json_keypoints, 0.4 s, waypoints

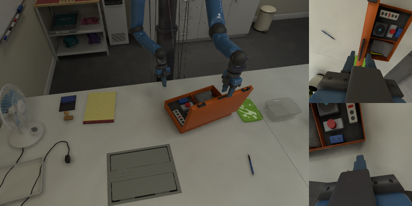R 365 -112 162, 33 8 -94, 24 -97 0, 0. L 697 160 364, 0 0 -100, -97 -25 0, 34. Base. Camera 1444 -364 1182, -67 11 -74, 17 99 0
{"right": {"points": [325.2, -121.6, 274.5, 362.6, -102.1, 161.7, 367.4, -121.5, 161.7]}, "left": {"points": [696.6, 159.4, 484.4, 670.6, 153.3, 364.3, 723.2, 166.6, 364.5]}, "base": [0.0, 0.0, 0.000]}

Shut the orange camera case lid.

{"right": {"points": [325.1, -121.9, 274.2, 362.2, -102.2, 161.3, 367.1, -121.6, 161.3]}, "left": {"points": [700.7, 160.9, 479.1, 674.9, 154.6, 360.0, 718.8, 165.7, 358.5]}, "base": [0.0, 0.2, 0.000]}
